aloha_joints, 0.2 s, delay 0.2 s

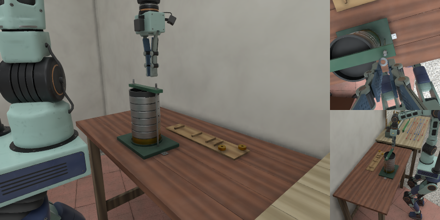R joints -59 -4 -49 112 -4 70 12, 387 44 311, 0 0 -100, -1 -100 0, 14. Torso joints 320. Base. Camera -24 -561 373, 59 76 -27, 79 -62 -2
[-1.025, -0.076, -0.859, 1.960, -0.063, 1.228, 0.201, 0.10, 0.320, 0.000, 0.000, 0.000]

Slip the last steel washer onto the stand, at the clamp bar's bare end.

[-1.016, -0.060, -0.867, 1.981, -0.050, 1.196, 0.181, 0.09, 0.320, 0.000, 0.000, 0.000]
